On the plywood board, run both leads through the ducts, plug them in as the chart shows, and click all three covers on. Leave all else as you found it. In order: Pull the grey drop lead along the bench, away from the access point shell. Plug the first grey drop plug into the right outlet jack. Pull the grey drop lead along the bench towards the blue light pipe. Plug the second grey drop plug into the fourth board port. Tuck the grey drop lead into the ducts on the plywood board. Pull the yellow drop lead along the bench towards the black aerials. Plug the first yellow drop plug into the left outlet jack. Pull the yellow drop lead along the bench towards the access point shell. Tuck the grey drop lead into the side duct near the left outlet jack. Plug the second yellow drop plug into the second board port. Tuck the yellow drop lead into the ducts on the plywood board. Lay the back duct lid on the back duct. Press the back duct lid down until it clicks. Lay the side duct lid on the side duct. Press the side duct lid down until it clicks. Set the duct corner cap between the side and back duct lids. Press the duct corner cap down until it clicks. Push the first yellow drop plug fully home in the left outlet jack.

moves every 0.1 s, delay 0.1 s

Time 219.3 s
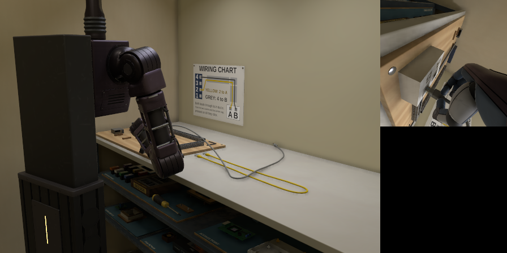C511 R473588634574541554441500581003t514526590i515546592m506537563r492534556l482533550e484582535

R500501500t504525484i506480481
Rt504525483i506478480m500500497l501500498
Ri506477480m500500497r500500498l501501498
Rt505527480i507475476r500500498
Rt506528478i508473474m500500497r500500498l500500498
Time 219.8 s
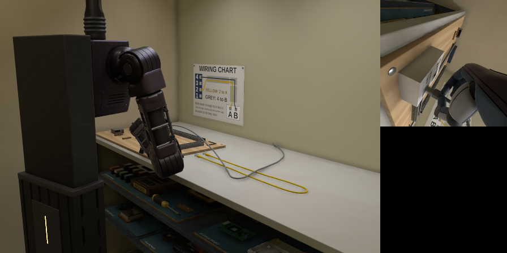C511 R473588634574541554441500581000t514530590i515547593m506537558r492534552l483533547e484582535

Rt506528477i508473473r500500498l500500498
Rt506528477m500500498r500500498
Rm500500498r500500498l500500498
R501502501
R501503501i508471472m500500498r500501498l500501499
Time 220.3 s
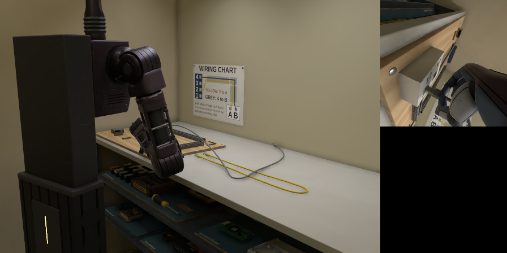C511 R473588634574541554441500581000t513532590i515549593m506537555r492534549l482533544e484582535

R501505501
R501506502
hold
R502506501499500500500
hold
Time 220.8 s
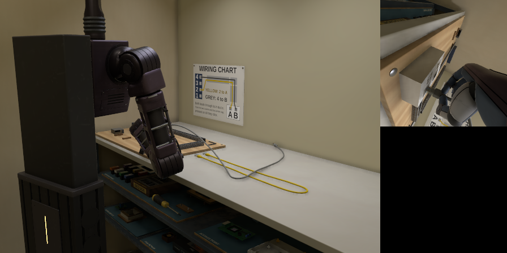C511 R473588634574541554441499581000t513533590i515550593m506537553r492534548l482534543e484582534

hold
R502507501
R502508500
hold
R502508500
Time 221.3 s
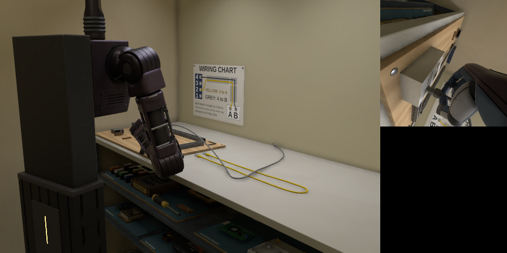C511 R473588634573540555441499581000t512533590i515550593m506537553r492534548l482534543e484582534

hold
hold
R502509500
R503511499
hold
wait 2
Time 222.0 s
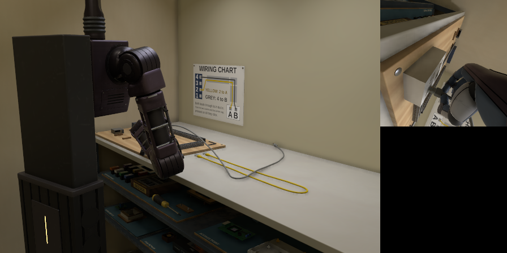C511 R474589634573540555441499580000t512535590i515552593m506537553r492534548l482534543e485582533

R502510499
R503511499
hold
hold
R503512499
R504513499
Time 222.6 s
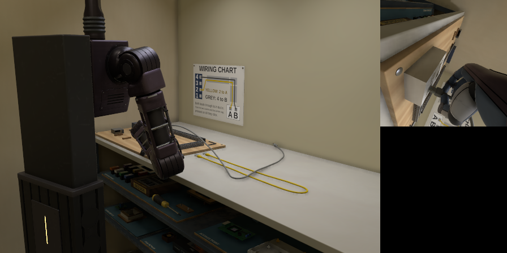C511 R474589634573540555441498580000t512535589i514553593m506537553r492534548l482534543e485582533

R504514499
hold
hold
hold
R504506500
R504503500
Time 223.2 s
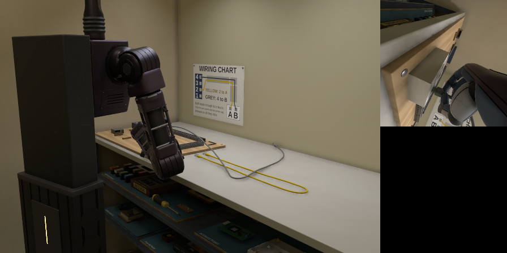C511 R474590633573540555440498580000t512536589i514553593m506537553r492534548l482534543e485582532

R503501500
R503498501
R503496501
R503494500
R503494500
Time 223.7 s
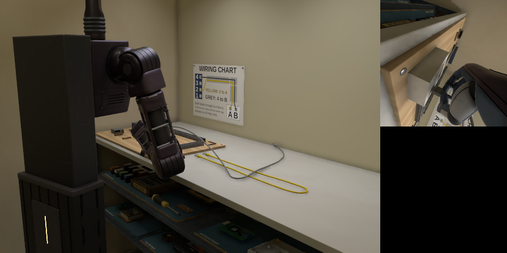C511 R474590633573542554441500580000t513536589i515553593m506537553r492534548l482534543e485582533

hold
hold
R500500499500500500500
hold
hold
hold
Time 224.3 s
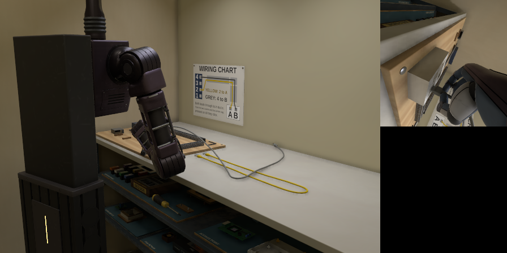C511 R474590633573542554440500580000t514536589i515553593m506537553r492534548l482534543e485582533

R500500500500500500500
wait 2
R498500500t505521481m500501499r500501499l500501499
hold
R499500500
hold
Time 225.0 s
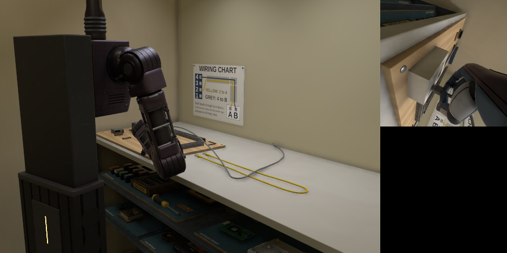C511 R474590633573542554440500580000t514537588i515551593m506538552r492535547l482535542e486582533

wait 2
Ri508470475r499501500
Rt504516488i507473480m500499502r500500501l500500501
Rt501501497i502489493m499499505r500499503l500499503
Rt500486503i500506499m499499508r500498507l501497505
Rt499483502i499511499m500501506r500499505l500499504
R500500499t499481502i499513499m500501503l500499502
Rt499489501m500500503r500500502l500500501
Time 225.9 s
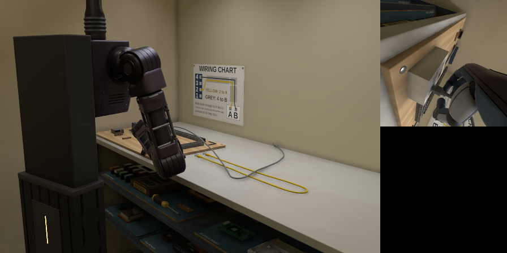C511 R474590633573542554440500580011t514524590i514558592m505537560r492534553l482533547e485582533

Rt500497500i500502500l500500501
Ri500499500m500499502r500500502
Rl500500501
Ri500499500r500500501l501500501
Rl501500502
hold
R498500500
R490495493501501499500
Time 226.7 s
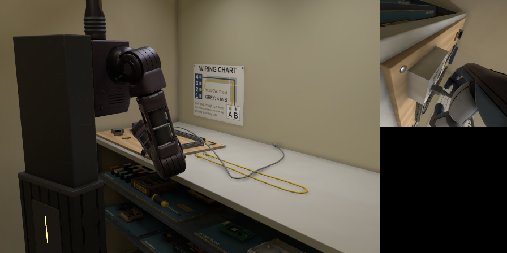C511 R474590633573542554440500580019t514518591i514561591m505537562r492534555l482533550e486582533

R479487484
R477478483
R482472488
R491479495
hold
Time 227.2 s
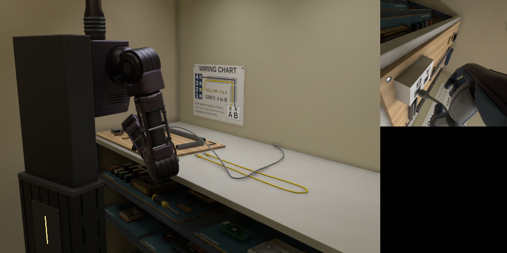C511 R467581627574541554441500581019t514518591i514561591m505537562r492534555l482533550e480583531

hold
hold
R505499493506504505500t500503500i500497500
R510498486511507509500t500507498i501493498m500500499r500500499l500500499
R512497482513509511500t500502500i500498500m500499500r499500500l500499500
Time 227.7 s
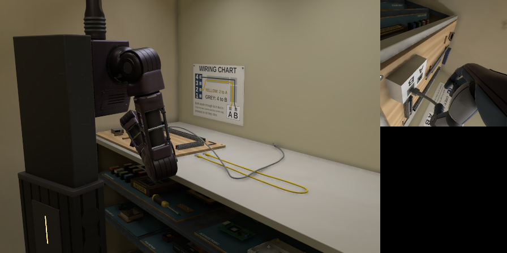C511 R466579626574541554441499581019t514518591i514561591m505537562r492534555l482533550e479583530

R512497482514509511500t501510497i502491497m500500499r500500499l500500499
R512498483514509511500t500498501i499502501m500500501r500500501l500500501
R512498483513509511500i499502501
R513498483513509512500i499505502e491496473
R513498483514509511500e491496474
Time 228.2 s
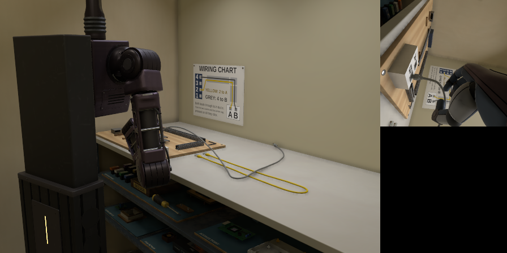C511 R473578616573544552460465585011t514523590i514556591m505536562r492534556l482533550e474583513

R515498483513509511500e490495476
R517498484512509512500
R521498486512508514500
R527499489511507515500
R535499492509507516500
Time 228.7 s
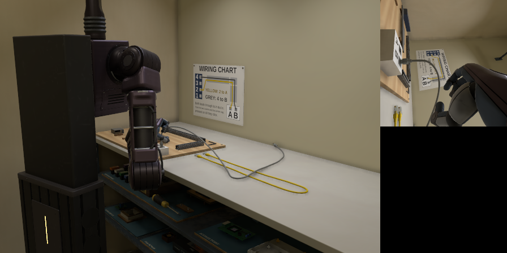C511 R482577607571548552484439578014t514521591i514558592m505536563r492534556l482533551e470581501

R541499494507506517500
R544499495505505518500
R546499496505505518500e531493497
R546499496506505518500e533492497
R545499496505505518500e531490496
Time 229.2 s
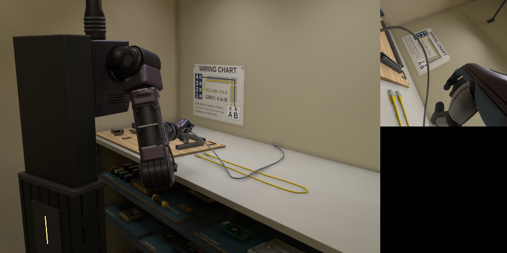C511 R504576603558562552513429569014t514521591i514558592m505536563r492534556l482533551e481578497

R546499496505504518500e531488496
R545499496505504518500e530487495
R546499495506505518500e529486496
R546500495506505518500
R546500496505505518500
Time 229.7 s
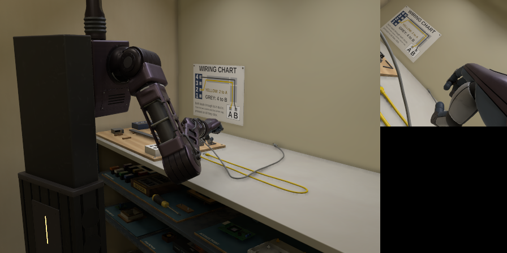C511 R528577600539573556542432560014t514521591i514558592m505536563r492534556l482533551e498571495

R545501497505505518500
R543502500504508517500
R540505502502510516500
R536508506500512515500
R532510509498514514500
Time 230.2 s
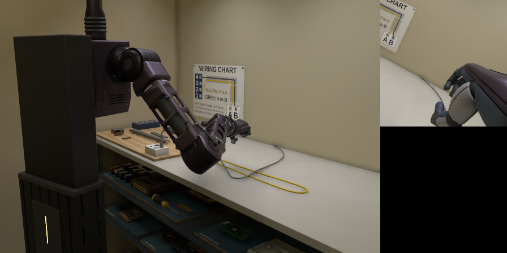C511 R551578599522578558569445548014t514521591i514558592m505536563r492534556l482533551e510564497

R529511511497515513500e510503530
R528512512496515512500
R527512512496515512500
R527511511496515512500
R528511512497516512500
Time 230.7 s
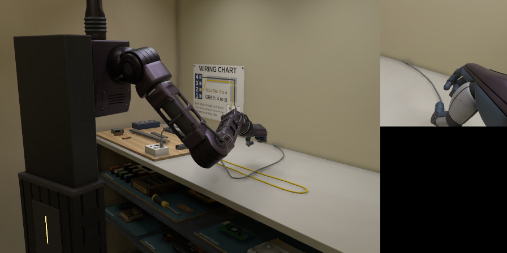C511 R567584605516585550590467529014t514521591i514558592m505536563r492534556l482533551e515566513

R527512512497515511500
R527512512496515512500
R528511511496515512500
R528511511496516511500
R525510510497515510500
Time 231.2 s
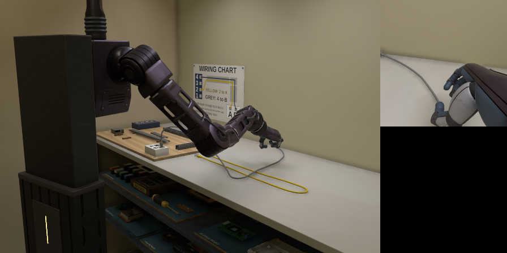C511 R582591610508591541599490504014t514521591i514558592m505536563r492534556l482533551e519563535

R515506507498509507500
hold
hold
hold
hold
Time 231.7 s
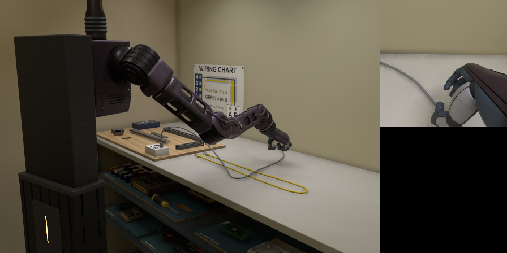C511 R589594613503593537599501490014t514520591i514558592m505536563r492534556l482533551e521558546

hold
hold
R498498499
hold
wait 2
R506513510499503500500
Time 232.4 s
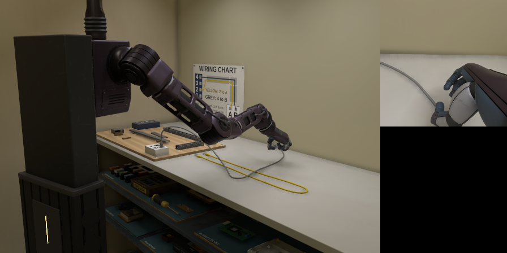C511 R589594613503593537599500490014t514520591i514558592m505536563r492534556l482533551e521558546

R511526519499506500500
R508528518499505500500
R503521510499503499500
R501511503
hold
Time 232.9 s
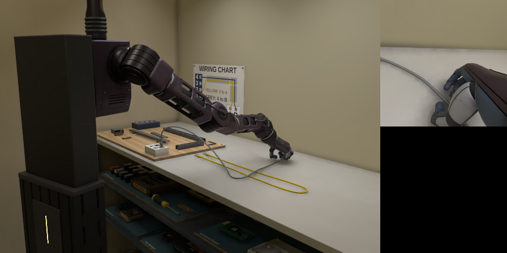C511 R593605619506593535599500483014t514520591i514558592m505536563r492534556l482533551e520551559

hold
R498499500
hold
hold
R499501500
